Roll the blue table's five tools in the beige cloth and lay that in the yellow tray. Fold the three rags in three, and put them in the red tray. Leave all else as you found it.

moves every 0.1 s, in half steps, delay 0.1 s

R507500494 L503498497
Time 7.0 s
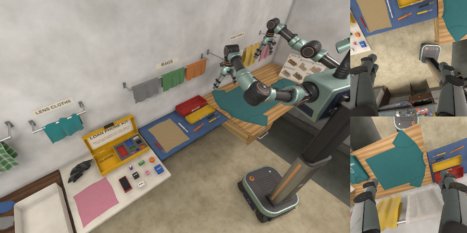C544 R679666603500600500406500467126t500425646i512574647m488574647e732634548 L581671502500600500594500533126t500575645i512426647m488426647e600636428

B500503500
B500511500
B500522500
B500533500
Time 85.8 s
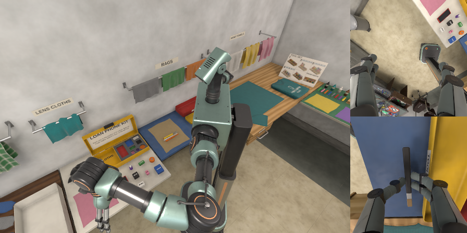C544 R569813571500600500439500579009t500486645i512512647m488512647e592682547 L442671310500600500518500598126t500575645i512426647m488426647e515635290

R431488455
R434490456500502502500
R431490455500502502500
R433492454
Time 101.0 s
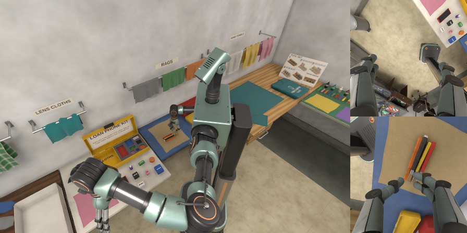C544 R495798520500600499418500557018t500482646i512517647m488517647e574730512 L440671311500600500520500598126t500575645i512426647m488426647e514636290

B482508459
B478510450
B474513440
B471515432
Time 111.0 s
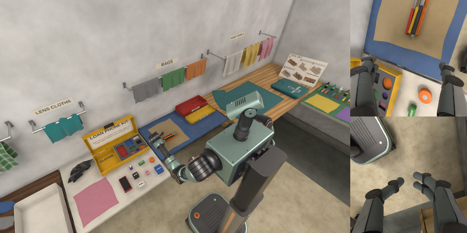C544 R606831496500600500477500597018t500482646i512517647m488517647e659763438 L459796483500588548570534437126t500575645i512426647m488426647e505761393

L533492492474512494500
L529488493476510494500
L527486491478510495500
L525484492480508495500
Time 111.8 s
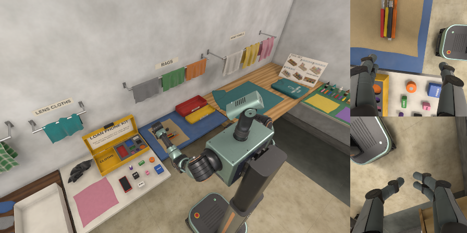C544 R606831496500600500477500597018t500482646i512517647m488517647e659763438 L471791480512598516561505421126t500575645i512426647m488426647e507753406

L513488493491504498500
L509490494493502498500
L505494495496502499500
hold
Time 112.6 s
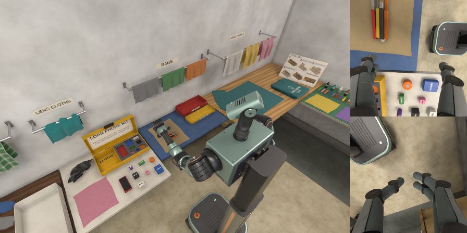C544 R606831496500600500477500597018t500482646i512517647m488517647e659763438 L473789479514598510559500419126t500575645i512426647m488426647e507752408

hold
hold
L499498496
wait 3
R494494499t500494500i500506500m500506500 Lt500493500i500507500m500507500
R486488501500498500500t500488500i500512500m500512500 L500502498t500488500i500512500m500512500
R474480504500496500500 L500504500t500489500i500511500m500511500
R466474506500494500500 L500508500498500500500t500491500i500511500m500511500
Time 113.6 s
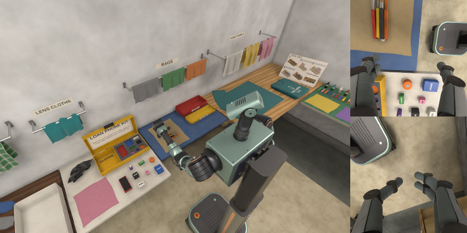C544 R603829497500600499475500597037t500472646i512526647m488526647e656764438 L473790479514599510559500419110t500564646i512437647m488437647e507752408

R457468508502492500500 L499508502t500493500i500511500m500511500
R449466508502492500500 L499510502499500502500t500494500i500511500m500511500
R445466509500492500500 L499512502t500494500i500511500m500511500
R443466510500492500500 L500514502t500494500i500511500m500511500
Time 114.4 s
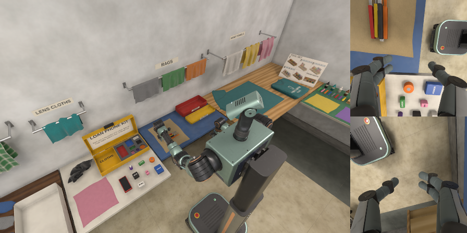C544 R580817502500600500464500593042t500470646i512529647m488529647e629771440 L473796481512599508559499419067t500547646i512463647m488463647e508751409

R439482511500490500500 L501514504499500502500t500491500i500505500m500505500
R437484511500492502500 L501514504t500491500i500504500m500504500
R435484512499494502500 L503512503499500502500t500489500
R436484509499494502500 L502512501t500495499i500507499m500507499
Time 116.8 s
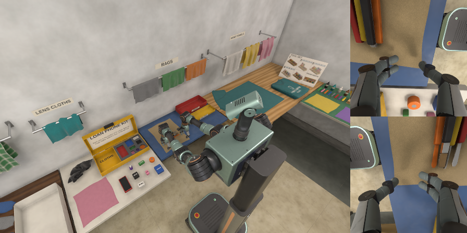C544 R515815517499600499441500581042t500470646i512529647m488529647e574747463 L474815487502600501559499419042t500530646i512471647m488471647e508745415

hold
hold
hold
R501498496
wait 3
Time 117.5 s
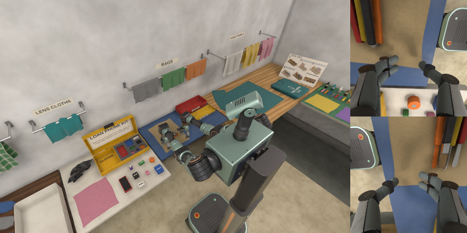C544 R515815516499600499441500581042t500470646i512529647m488529647e574747463 L474815487502600501559499419042t500530646i512471647m488471647e508745415

R503500497 L501500498
R503504497502500500500 L501504498
R503508497 L501508498500500502500
R501512498 L501512498
R501514498501500498500 L501514498
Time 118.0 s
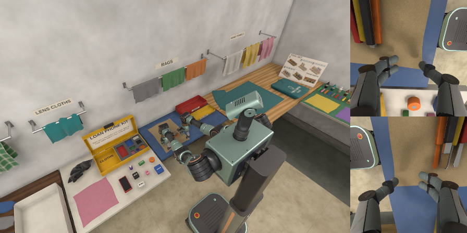C544 R515817516499600499441500581042t500470646i512529647m488529647e574747463 L474817487501600501559500419042t500530646i512471647m488471647e508745415

R501512498 L500512498500500502500
R501510498 L501510498
R503506497 L503508497
R503502497
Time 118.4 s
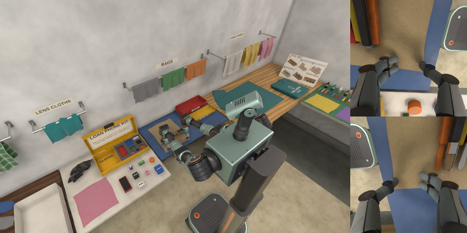C544 R515820516500600500441500581042t500470646i512529647m488529647e574746463 L474820487500600501559500419042t500530646i512471647m488471647e508745416

hold
hold
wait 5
R501498498
R501502498 L501500498
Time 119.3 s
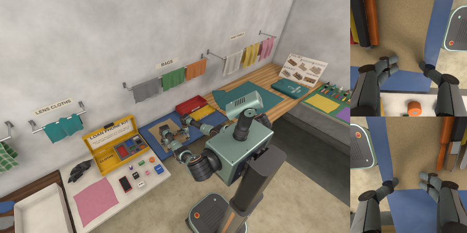C544 R515820516500600500441500581042t500470646i512529647m488529647e574746463 L474820487500600501559500419042t500530646i512471647m488471647e508745416

R501504498 L501502498
R502504500 L501504498
L501504498
R501504498 L501506498
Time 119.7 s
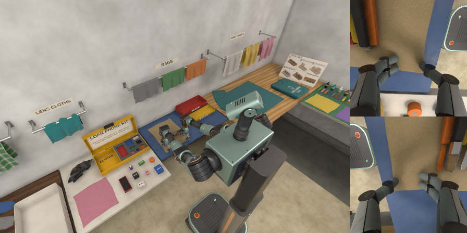C544 R515821516500600500441499581042t500470646i512529647m488529647e573746464 L474820487500600501559501419042t500530646i512471647m488471646e507744416

hold
Rm500501500
Ri500501500
Lt500499500
hold
Rt500505500i500495500m500495500 L501504498t500495500i500505500m500504500
hold
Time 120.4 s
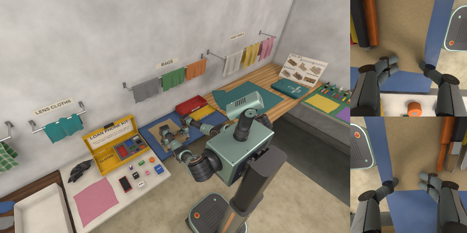C544 R515821516499600501441499581041t500470646i512529646m488529646e573746464 L474821487500600501559500419042t500530645i512471647m488471646e507744416

Rt500505500 Lt500495500i500505500m500504500
Rt500506500i500495500m500495500 Lt500495500i500505500m500504500
R503504497i500495500 L503502497t500495500i500505500m500504500
Rt500506500i500495500m500496500 Lt500495500i500505500m500504500
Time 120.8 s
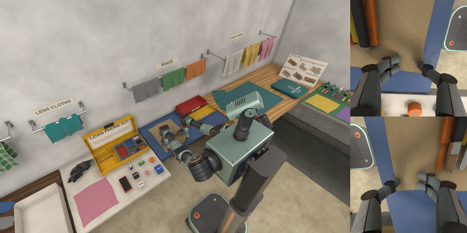C544 R515821516500600500441499581029t500477646i512523646m488523646e573746464 L474820487500600501559500419030t500524645i512478647m488476646e507744416

Rt500506500i500495500m500496500 Lt500495500i500505500m500504500
Ri500495500m500496500 L501504498t500495500i500505500m500504500
R504502499t500506499i500495500m500496500 Lt500496500i500505500m500504500
Rt500506499i500495500m500496500 Lt500496500i500505500m500504500
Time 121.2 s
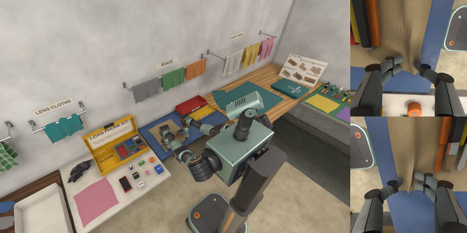C544 R515821516500600500441500581019t500482646i512518647m488518646e573746464 L474821487500600501559501419020t500519645i512484647m488480646e507744416

Rt500505500i500495500m500496500 Lt500496500i500505500m500504500
R503504497t500504500i500495500m500496500 Lt500496500i500505500m500504500
Rt500504500i500495500m500496500 Lt500496500i500505500m500504500
Rt500505500i500495500m500496500 Lt500496501i500505500m500504501
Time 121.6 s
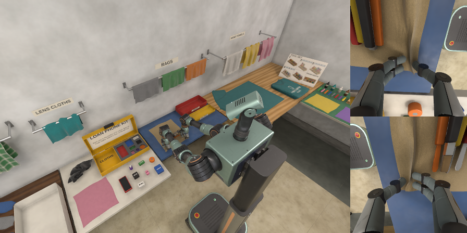C544 R515821516499600500441499581010t500487645i512514646m488514646e573746464 L474821487500600501559501419012t500515645i512488647m488483646e507744416

Rt500505500i500495500m500496500 L501502496498500500500t500496501i500505500m500504501
Rt500505500i500495500m500496500 L501504496t500496500i500506500m500505500
Rt500506500i500495500m500496500 Lt500495500i500506500m500506500
Rt500506499i500494499m500495500 Lt500494500i500506500m500506500
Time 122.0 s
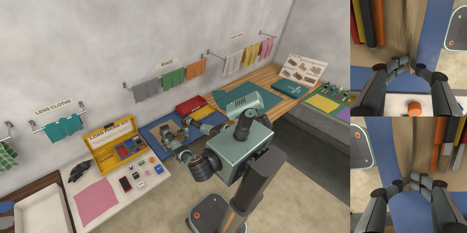C544 R515821516499600500441499581003t500491646i512511647m488510647e573746464 L474820487500600500559500419004t500511646i512494647m488487647e507743417

Rt500502499i500499499m500495500 Lt500499499i500506499m500507499
Rm500495500 L503504495t500500499m500507499
Rm500494499 Li500503499m500507499
R503504497t500505498i500496499m500497499
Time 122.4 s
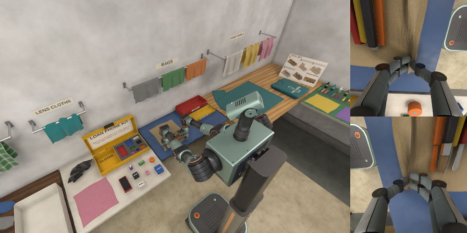C544 R515821517500600500441499581001t500491646i512511647m488507647e573746464 L474820487500600501559500419000t500512646i512496648m488494647e507744416

Rt500512495i500491497m500494497 L503504495m500506500
Rt500517492i500487495m500490495 Lt500495498i500505498m500503498
Rt500517491i500486494m500488494 Lt500489495i500510495m500507496
Lt500483492i500514493m500511494
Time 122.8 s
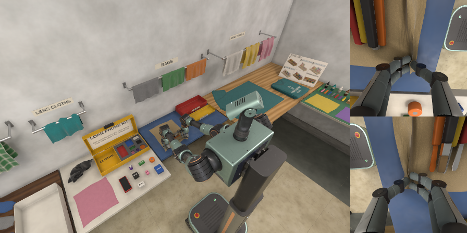C544 R515821516500600500441499581000t500494645i512509647m488507646e573746464 L474820487500600500559500419000t500512646i512497647m488496647e507744416

Lt500483492i500514493m500511494
hold
hold
R503504497 L501504496
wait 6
R503506497
hold
R503504497
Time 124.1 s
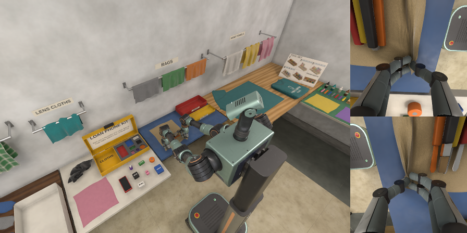C544 R515821516499600500441499581000t500495645i512509646m488507646e573745464 L474821487500600500559500419000t500510645i512498647m488497646e507744417

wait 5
R504500499 L501500496
R504498499 L499496496
R502492500502498500500 L499490496500500502500
R502484500 L498484499
R500478502 L498478500502500501500
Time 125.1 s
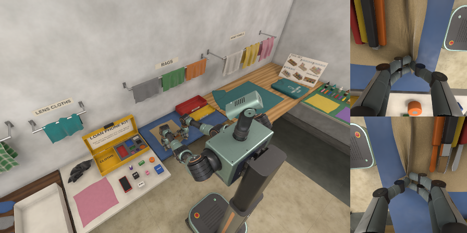C544 R515819517500600501441499580000t500495644i512509646m488506646e573746463 L473819487499600501559501419000t500510645i512498647m488497646e508745416

R499474504502500501500 L497476503505502503500
R496474507505500503500 L495476505505502505500
R494476510507500504500 L492478508505500505500
R493480512507500504500 L490478511505500505500
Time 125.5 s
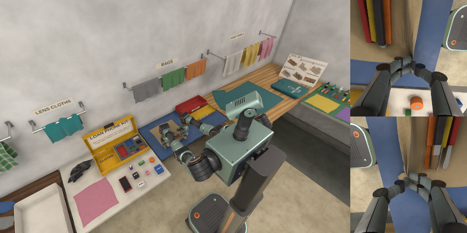C544 R513814519497600504441495580000t500495644i512509646m488506646e573747462 L472814489497600504559505419000t500510645i512498647m488497646e509746415

R491482513505500505500 L490482511505500505500
R491484513505500505500 L493484512505500505500
R495488512505500503500 L492488510505500503500
R496492509 L496490507
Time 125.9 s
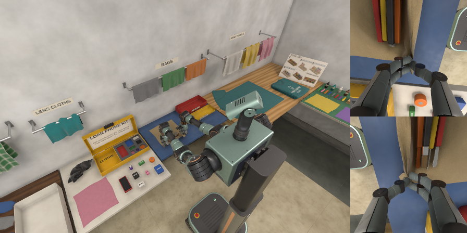C544 R511812521495600507441491580000t500495644i512509646m488506646e573746463 L470812492495600508558509419000t500510645i512498647m488497646e509745416

R497492505502500501500 L497492503502500501500
hold
hold
R502496500
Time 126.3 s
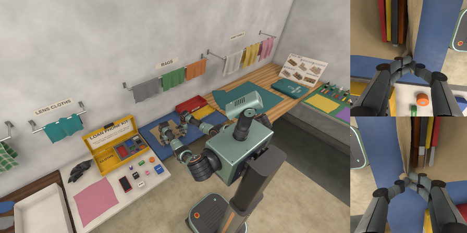C544 R511811522494600508441490580000t500495644i512509646m488506646e573746463 L470811493494599509558510419000t500510645i512498647m488497646e509745416

hold
B501500500
L500498498 B508500500
L500498498 B521500500
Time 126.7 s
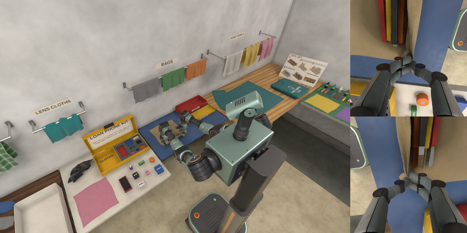C544 R510811522494599508441490580000t500495644i512509646m488506646e572745464 L470811493494599509558511419000t500510645i512498647m488497646e508745417

B535499501
B544499501
B546499501
B541499500
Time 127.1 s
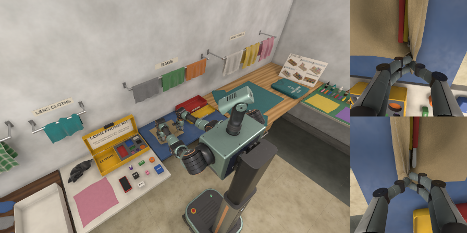C544 R498812539495600508441491580000t500495644i512509646m488506646e562745478 L457812509494600508559510420000t500510645i512498647m488497646e498744430

B530499500
B515500500
hold
hold
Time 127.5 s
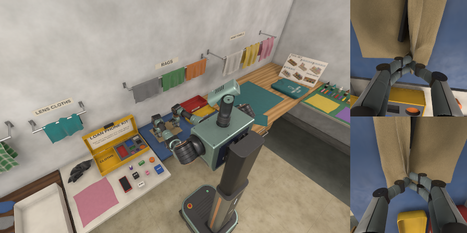C544 R495812543495600508441490580000t500495644i512509646m488506646e557746483 L454812514494599508559510420000t500510645i512498647m488497646e494745436

hold
hold
hold
hold
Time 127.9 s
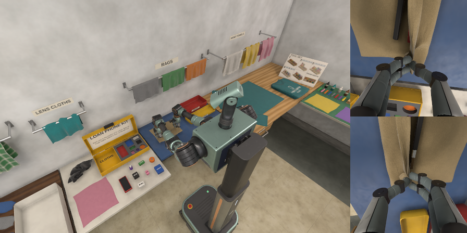C544 R495812543494600508441490580000t500495644i512509646m488506646e557745484 L454811513494599508558510420000t500510645i512498647m488497646e494744436

hold
hold
hold
hold
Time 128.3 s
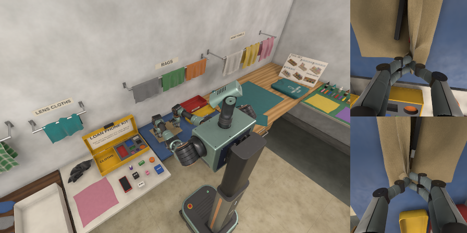C544 R496811542494599508441490580000t500495644i512509646m488506646e557745484 L455811513494599509558511420000t500510645i512498647m488497646e494745436

hold
R500498502 L498498500
R499498502502500501500 L497498503502500501500
R497498505 L496498507505500503500
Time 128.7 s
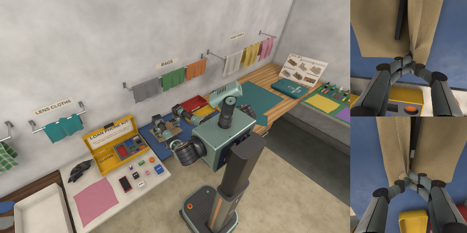C544 R495811543494599509441489580000t500495644i512509646m488506646e557745484 L454811514494599510558512420000t500510645i512498647m488497646e493744437

R497500505503500503500 L494498510505500505500
R494500510505500505500 L491500513508500506500
R492504510507500504500 L489502515508500506500
R491504513507500504500 L489504515508500506500
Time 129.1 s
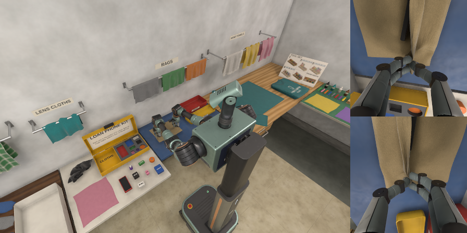C544 R494812545492599512441485579000t500495644i512509646m488506646e557744485 L452812517490599514558517420000t500510645i512498647m488497646e493744437

R492506510506500507500 L488504517510500506500
R492506510506502507500 L488506517510500508500
R494510510508502506500 L489506515510500508500
R494510510507500504500 L491508514510500506500
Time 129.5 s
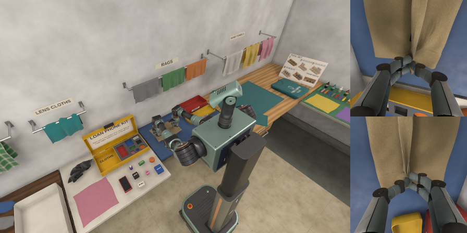C544 R491815548487598517443478579000t500495644i512509646m488506646e557744485 L449814521485597521557526422000t500510645i512498647m488497646e492742438

R496512507505500503500 L489512513510500506500
R495512505503500503500 L489514513508500506500
R497514505503500503500 L492516510508500506500
R501514504 L495514505
